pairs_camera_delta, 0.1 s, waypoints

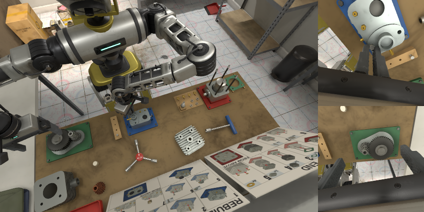R -406 115 517, 1 45 89, -88 42 -21, 110. L -136 25 722, 1 45 89, -40 82 -41, 9. Base. Camera 736, -1 -45 -89

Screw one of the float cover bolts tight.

R: position x=+0 y=+0 z=+0 | L: position x=+1 y=-2 z=+1 rotation rx=+0.1 ry=+7.2 rz=+14.0 grip=-3 | base forward=+0 left=+0 turn_left=+0.0
